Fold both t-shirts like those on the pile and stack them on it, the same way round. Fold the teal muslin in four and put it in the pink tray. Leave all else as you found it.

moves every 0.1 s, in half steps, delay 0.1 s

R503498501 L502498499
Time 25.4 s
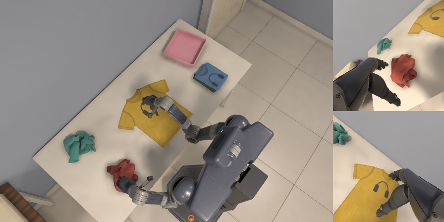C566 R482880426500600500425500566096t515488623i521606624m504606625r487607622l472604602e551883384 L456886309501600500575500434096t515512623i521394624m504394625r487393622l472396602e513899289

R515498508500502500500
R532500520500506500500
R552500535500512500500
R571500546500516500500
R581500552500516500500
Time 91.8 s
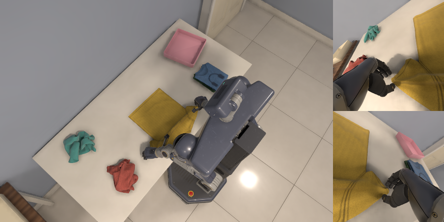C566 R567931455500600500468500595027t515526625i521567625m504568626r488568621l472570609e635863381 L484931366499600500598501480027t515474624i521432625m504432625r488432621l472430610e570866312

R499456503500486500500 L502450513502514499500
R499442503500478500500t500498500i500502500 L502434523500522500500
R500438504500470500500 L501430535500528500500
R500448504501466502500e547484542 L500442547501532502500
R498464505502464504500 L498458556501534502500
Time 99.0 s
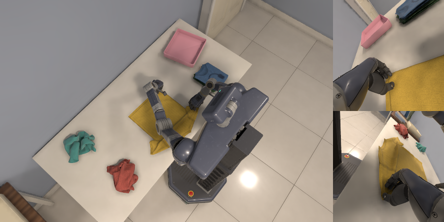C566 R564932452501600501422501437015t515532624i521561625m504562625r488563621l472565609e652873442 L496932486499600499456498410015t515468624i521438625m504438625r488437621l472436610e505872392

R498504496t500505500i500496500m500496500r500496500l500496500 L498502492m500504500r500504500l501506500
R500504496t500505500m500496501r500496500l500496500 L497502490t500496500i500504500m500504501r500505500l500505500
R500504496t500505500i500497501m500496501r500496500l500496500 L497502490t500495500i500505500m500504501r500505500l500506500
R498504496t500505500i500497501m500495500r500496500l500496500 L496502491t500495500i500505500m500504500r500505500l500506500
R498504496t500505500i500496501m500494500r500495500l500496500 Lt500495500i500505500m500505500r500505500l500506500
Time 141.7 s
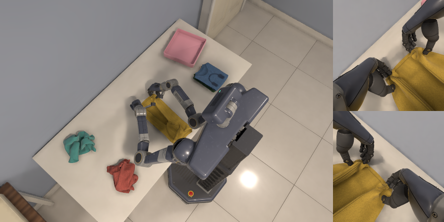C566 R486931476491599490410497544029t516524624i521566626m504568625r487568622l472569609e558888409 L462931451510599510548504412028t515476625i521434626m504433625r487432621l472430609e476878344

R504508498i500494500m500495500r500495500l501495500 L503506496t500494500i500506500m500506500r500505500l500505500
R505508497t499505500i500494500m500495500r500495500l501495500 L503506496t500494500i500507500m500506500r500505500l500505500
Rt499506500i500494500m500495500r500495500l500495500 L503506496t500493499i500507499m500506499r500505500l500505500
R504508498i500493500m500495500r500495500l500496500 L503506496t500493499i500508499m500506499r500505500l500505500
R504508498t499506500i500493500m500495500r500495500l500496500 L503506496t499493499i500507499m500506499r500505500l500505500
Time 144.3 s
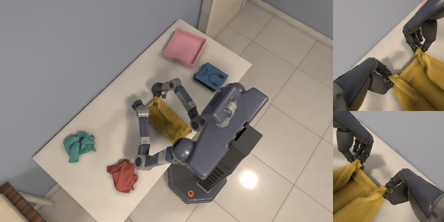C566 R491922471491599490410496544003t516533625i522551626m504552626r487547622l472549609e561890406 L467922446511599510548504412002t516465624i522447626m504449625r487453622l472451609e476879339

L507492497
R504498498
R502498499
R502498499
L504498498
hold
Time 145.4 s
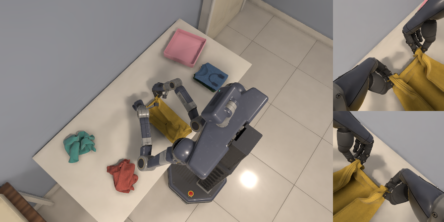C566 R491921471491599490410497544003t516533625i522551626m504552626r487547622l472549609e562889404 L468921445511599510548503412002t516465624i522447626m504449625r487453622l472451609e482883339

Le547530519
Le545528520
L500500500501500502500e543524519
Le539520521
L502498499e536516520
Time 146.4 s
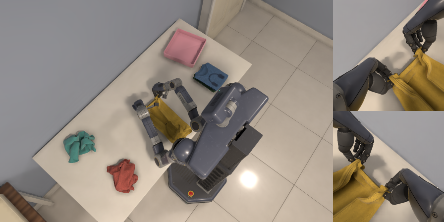C566 R491921471491599490410497544003t516533625i522551626m504552626r487547622l472549609e561889404 L468921445511599510548504412002t516465624i522447626m504449625r487453622l472451609e505896349

R508490494 L507490492e520504508
R515478486499498503500 L515478486501500502500
R525468479500498504500 L524468477504500503500
R533462473503500505500 L531462472506500504500
R537462466503500505500 L535462467
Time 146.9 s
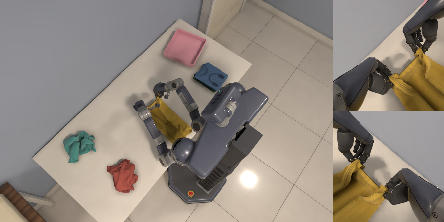C566 R494917468489599490410495543003t516533625i522551626m504552626r487547622l472549609e564891403 L470917442510599511548505412002t516465624i522447626m504449625r487453622l472451609e511897350

R539466466503500505500 L538464464504500503500
R539470466502500504500 L538468464505500502500
R540472463502500504500e553516494 L540472463505500502500
R542474462503500505500e565518502 L539474461504500505500
R542478462503500505500 L539476461504500503500
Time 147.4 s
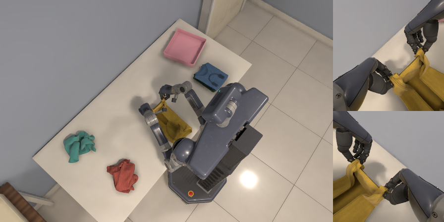C566 R504907459484599493411489543003t516533625i522551626m504552626r487547622l472549609e579896400 L480907433507598517548511413002t516465624i522447626m504449625r487453622l472451609e520900343

R535484467500500504500 L534482468504500503500
R528492475e580514559 L524490477
R523492482501500502500e593510606 L522492481503502501500
R519490484502500504500e597496631 L520492481
R527492474e593478619 L527494474503500501500
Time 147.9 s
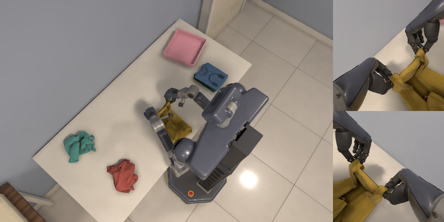C566 R512903451481598495411485543003t516534625i522551626m504552626r487547622l472549609e603901415 L488903425504598520548515413002t516465624i522447626m504449625r487453622l472451609e529901336

R540498463501500502500t501516495e591466592 L538498464
R548504457e582462565 L544502457503500501500
R547508455e573464545 L545508456
R544514457498498501500e563464534 L542512458
R541518460e558464528 L539516461
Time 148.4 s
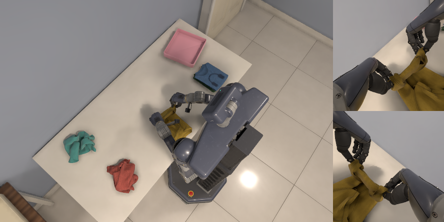C566 R522903441479598496412483543003t516534625i522551626m504552626r487547622l472549609e627892438 L498903415504597522547518414002t516465624i522447626m504449625r487453622l472451609e544898326

R541520460e551462522 L539520461
R541522460e546462518 L541522460
R539524461e542464513 L539526461
R539526461499500498500e537468509 L537528462497500499500
R536532465e531472505 L534532466
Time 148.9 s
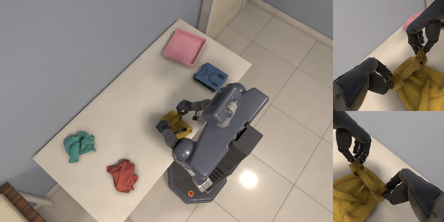C566 R533909430478598495411482543003t516534625i522551626m504552626r487547622l472549609e641882444 L508909404504597522547518414002t516465624i522447626m504449625r487453622l472451609e562888312

R534538468498500496500e527476500 L534536468497500499500
R530542470498500496500e521480498 L530542470
R528544471498500496500e516484497 L526544472497500499500
R522538476 L522538476
R515528484 L514528482497500499500
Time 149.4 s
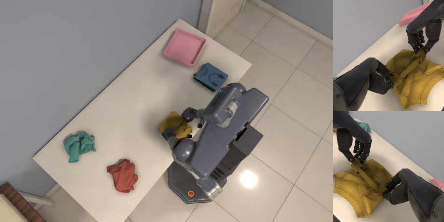C566 R542920421481598494411485543003t516534625i522551626m504552626r487547622l472549609e649875444 L517920396505598519547515413002t516465624i522447626m504449625r487453622l472451609e572875301

R509516491 L509518491
R504506498499500498500
hold
hold
R499498498
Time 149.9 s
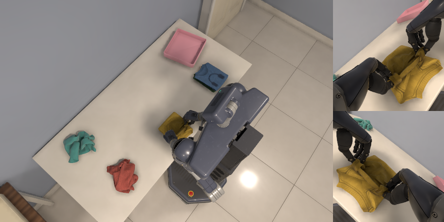C566 R544924419482598493411486543003t516534625i522551626m504552626r487547622l472549609e650874443 L519924393505598518547514413002t516465624i522447626m504449625r487453622l472451609e573872298

hold
hold
L497500499
hold
hold
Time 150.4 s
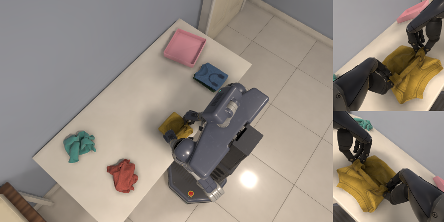C566 R544924419482598493411486543003t516534625i522551626m504552626r487547622l472549609e650875443 L519924393505598518547514413002t516465624i522447626m504449625r487453622l472451609e573872299

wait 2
R500506500498500496500 L500506500496500497500
R500512500496500491500 L499512498493500495500
R500516500495500489500 L499514498490500494500
R500514500497500490500 L499514498490500494500
R501508497499500494500 L499508498
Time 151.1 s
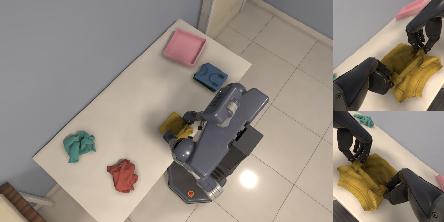C566 R544926419487599491410492544003t516534625i522551626m504552626r487547622l472549609e648876443 L519926393508599514548508413002t516465624i522447626m504449625r487453622l472451609e572875301

hold
hold
R500500500
R500500500
R503502496498500496500t500511496i499495498m500499498r500504500l500504501 L503502496497500499500t500492498i499504498m500500499r500496500l500496500
R507502492497500495500t500502499i499506500m500507499r500512500l499511501 L507504492495500498500t499500500i499495500m500492500r500490500l499488501
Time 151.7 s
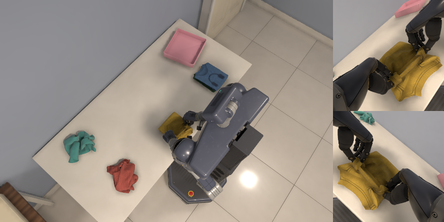C566 R545927419489599490410495544003t516533625i522551626m504552626r487547622l472549609e647877443 L519927393510599512548505412002t516465624i522447626m504449625r487453622l472451609e572876302

R509502491497500495500t499496500i499513501m500511500r500515500l500517501 L510502489494500496500t499505500i499488500m500489499r500486501l500484500
R511502490497500493500t500496500i499515501m500512500r501510500l500511500 L510502489494500496500t500506501m500488500r501490500l500487500
R511502490497500493500t500495500i500513498r500508500l501505499 L511502490494500496500t500506500i500492499m500493500r500492500l501493499
R510500489497500495500t500498500i500509497l501503499e495500509 L511502490494500496500t500502501i500497500r500495499
R512500488497500495500i500503498m500502500e497498508 L510502489494500496500t500501500i500499500
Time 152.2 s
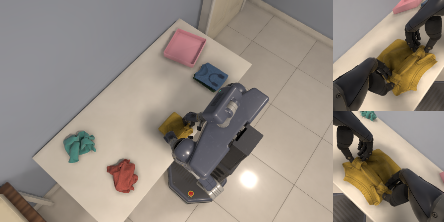C566 R547928417495599487410501544021t515529625i521565626m504564625r488562622l472564610e646878443 L522928390513599506548499412020t515471624i521435625m504436625r488438622l472434610e573875302

R514502487497498495500i500498500e501498502 L512502488i500501500l500499500
R514502487497500495500t500503500i500503501r500498500l500499500e503498501 L514500487496500497500
R514500487498500496500t500508498i500501500m500498499e503498501 L515500484496500497500i500502500
R514500487498500496500t501513497i500498499m500496499e504498503 L515500486496500497500
R514500487t501511497i500496499l500499500 L515500486
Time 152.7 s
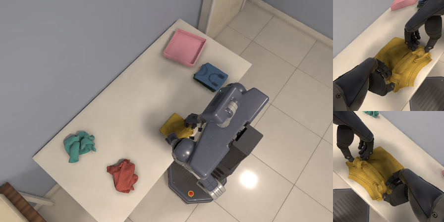C566 R551928413499599485410506544022t515531624i521569625m504566625r487564622l472566609e646877444 L525928387515599502548494413022t515472624i521435625m504435625r487435621l472433609e575872301

R514500487498500496500t501508498 L514500487497500499500
R512500488t500503499r500499500l500499500 L512502488496500500500
R507500492t500499500i500500501 L507500492497500499500
Rt499497501i500501501r500499500l500499500
Rt499496501
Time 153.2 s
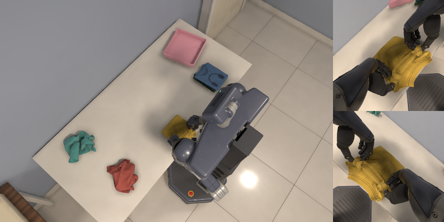C566 R554928410501599484410508544009t516541622i521566624m504563624r487562622l472564609e647876445 L529928384516599499548491413021t515472624i521436625m504435625r487435621l472433609e578868299

Rt499496501i500502500r500499500l500499500
Rm500500501
Rt500498501
R497502499t500498501
hold
hold
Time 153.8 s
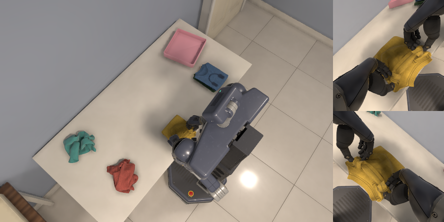C566 R554928410501599484410508544016t515535624i521568625m504563625r487561622l472563609e647877444 L529928384516599499548491413021t515472624i521436625m504435625r487435621l472433609e577868299

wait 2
Rt500499500
R498492501499500498500t500498500i500502500m500501500r500501500l500501500 L497492499499500498500t500508500i500490500m500491500r500491500l500491500
R495474504497500495500t500491501i500505501m500507501r500508500l500507501 L496474500496500497500t500513500i500484500m500487500r500489500l500487500
R490456511497500495500t500485500i500508500m500512500r500510500l499514500 L487456506495500498500t500511500r500489500
R480444523t500485500i500508500m500513500r500514500l500515500 L474446515497500499500i500495500
R470446534501500502500r500510500 L461448525503500501500
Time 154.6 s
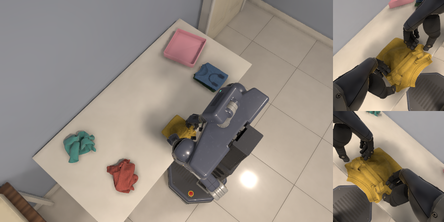C566 R553923412504598482411511544030t515526625i521573625m504570626r487568622l472571610e646878443 L527922384517598497548489413045t515482624i521422625m504424625r487424621l472421609e577871301

R461456543503500505500t500495500e474528484 L454456533505500502500i500502500
R455470549505500506500e469530482 L448468539506500504500
R448480549505500506500e466532476 L444480545506502504500
R445488551504500509500e463532474 L442490546508500503500
R445496551504500509500e461532474 L443496548509500505500
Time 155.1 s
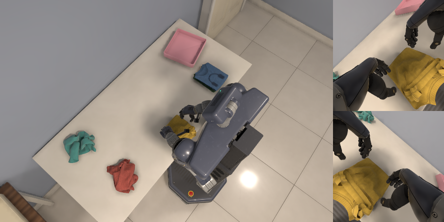C566 R542912424500599485410507544047t515516624i521578625m504578626r487578622l472580610e638886438 L514912394515599501548494412047t515484624i521422625m504422625r487422621l472420609e564888316

R444500549504500509500e456530473 L444498549509500505500
R444500549504500509500e452530470 L445498551509500505500
R452500543503500507500e455526471 L454500542507500505500
R466498530503500505500e465518477 L466500532506500504500
R479498517 L480498519
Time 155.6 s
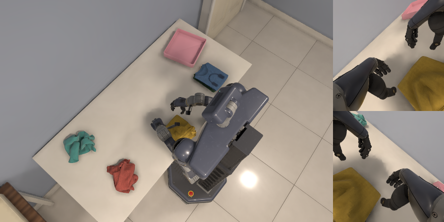C566 R527912438493599488410499543047t515516624i521578625m504578626r487578622l472580610e625895430 L499912408511599508548502412047t515484624i521422625m504422625r487422621l472420609e547898327

L494498505
hold
hold
hold
hold
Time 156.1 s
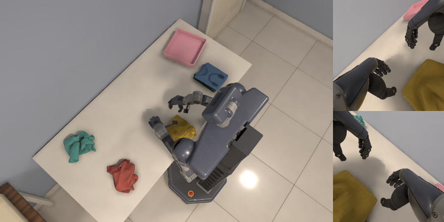C566 R524912440491599489410497543047t515516624i521578625m504578626r487578622l472580610e622896428 L497912411511599510548503412047t515484624i521422625m504422625r487422621l472420609e544899329

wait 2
R501508493499500498500 L509508496497500499500
R503518488497500495500 L515520495494500496500
R503530483496500491500 L518530496491500495500
R504538480495500489500 L520538495490500494500
R505542482497500488500 L522542494488500494500
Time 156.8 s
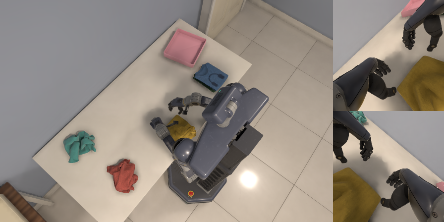C566 R525917438496599486410503543047t515516624i521578625m504578626r487578622l472580610e622896428 L500917410513599504548497412047t515484624i521422625m504422625r487422621l472420609e545898328

R506542486497500488500 L519542493488500494500
R507542488495500489500 L517542494490500494500
R508542489495500489500 L513542494490500494500
R508534494497500493500 L510534493492500497500
R505522496498500496500 L506524495495500498500
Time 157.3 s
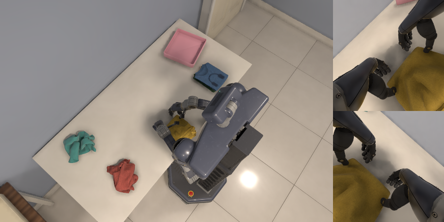C566 R526929434507598482411514543047t515516624i521578625m504578626r487578622l472580610e622896428 L504928408519598494547486413047t515484624i521422625m504422625r487422621l472420609e547898327

R503510496
L501502497
R504502498
hold
R502502499499500498500t500505500i500496500m500496500r500495500l500498500 Lt500496500i500504500m500504500r500504500l500504500
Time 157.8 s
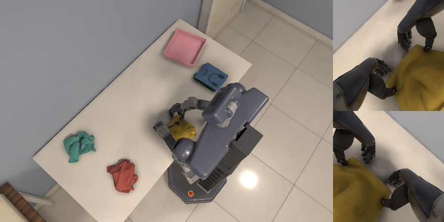C566 R527931434507598481411515543047t515516624i521578625m504578625r487578622l472580610e622896428 L505931407520598493547484413047t515484624i521422625m504422625r487422621l472420609e547898326

Rt500506500m500495500l500497500 Lt500495500i500505500l500505500
R504504498t500506500i500496500m500495500r500494500 L502500499t500495500i500505500m500504500r500505500l500505500
Rt500505500i500496500m500495500r500494500l500497500 L502502499t499496500i500505500m500504500r500505500l500505500
R505502496t500504500i500496500m500496500r500494500l500497500 L503502496503500501500t499496500i500505500m500504500r500504500l500505500
R503502496501500502500t500504500i500496500m500496500r500494500l501496500 L503502496t500496500i500505500m500504500r500504500l501505500
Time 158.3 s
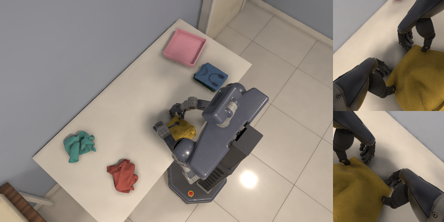C566 R527931434508598481411516543034t515522625i521572625m504571625r487570622l472576610e622896428 L505931407519598493547484413035t515479624i521429626m504428625r487429621l472427609e547898326

R504502498t500504500i500496500m500496501r500494500l501496500e508494512 Lt500495500i500505500m500504500r500504500l501505500
R504502498t500505500i500496500m500496501r500494500l500496500e505496511 L504502498t500495500i500506500m500504501r500504500l500505500
Rt500505499i500496500m500496500r500494500l500496500 Lt500495500i500506500m500504501r500504500l500505500
R503504496t500506499i500496500m500495500r500494500l500495500 L503502496t500494500i500506500m500505500r500504500l500505500
Rt500506500i500496500m500495500r500494500l500495500 Lt500494500i500506500m500506500r500504500l500505500
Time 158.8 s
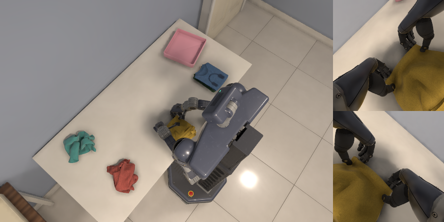C566 R528931433507598481411515543024t515527624i521566625m504564625r487560622l472570610e624895430 L505931407519598494547485413023t516474625i521438626m504434626r487435621l472435609e549897325

R504504498i500495500r500494500l500494500 L501504497t499494500i500506500m500506500r500504500l500505500
R502504499501500502500t500505500i500495500m500496500r500494500l500494499 L502504499501500502500t499493500i500507500m500506500r500504500l500505500
R502506499t500507499i500495500m500495500r500494499l500494499 L504504498t499492499i500507499m500506499r500504500l500505500
R504506498t500503499i500494500m500495500r500494499l500494500 L503506496t500496499i500508499m500506500r500504500l500505500
Ri500494500m500495500r500495500 L501506497i500508499m500505500r500504500l500505500
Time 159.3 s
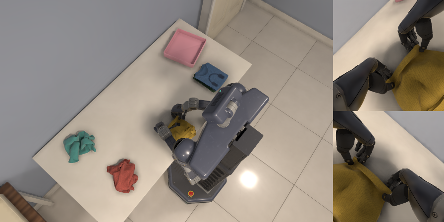C566 R528931433507598481411514543015t515529625i521560626m504558626r487551622l472561609e624895431 L506931407519598494548486413011t515470626i521445626m504444625r487441621l472443609e549897325

Ri500494500m500495500l500495500 Li500508498m500505500r500504500l500506500
Ri500493500m500494500l500494500 L501506497500500500500i499504499m500506500r500505500l500506500
Ri500492499m500494500l500494500 Lm500506499r500505500
Ri500492498m500494499l501494500 Lt500490498i499505498m500502499r500507500
Rt500508499m500498499 Lt500483496i499509497m500503498
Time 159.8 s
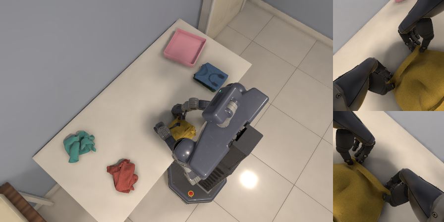C566 R528931433506598481411514543008t516528625i521552626m504551626r487547622l472552609e625895431 L506931407518598495548486413008t516472626i521449626m504450626r487448621l472451609e550897325

Rt500515497i499492497m500497498 Lt501477493i499512495m501504497
Rt501522494i499489496m500495497 Lt501476492m501505497
Rt501522493i499489495 Lt501477493i499512495
Ri498488495m501494497
R500506500t501521493m501493497
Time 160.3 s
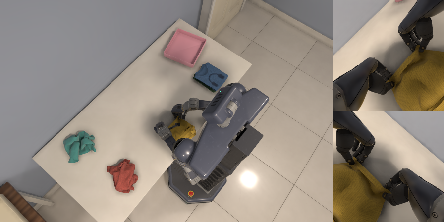C566 R528931433507598481411514543004t516532625i522550626m503550626r487547622l473549609e625895431 L506931407518598495548486413005t516468625i521449626m504449626r487453621l472451609e550897325

hold
hold
hold
R502496499502500504500 L501494497503500501500
R503484501503500505500 L501482497505500502500
R503470501506500508500 L500470496509500505500
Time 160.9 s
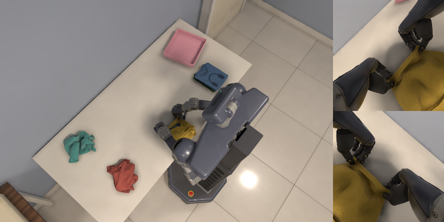C566 R528930433505598482411513543003t516533624i520551626m504550626r487547622l473549609e625895431 L506930406518598496548487413004t516468625i521449626m504448626r487453621l472451609e550896324

R504460500508502512500 L500460496510500506500
R504456498506500513500 L501454497512500507500
R502456499506500513500 L503456496512500507500
R502456499506500513500 L501456497512500507500
R502458499506500513500e514490511 L499458498512500507500
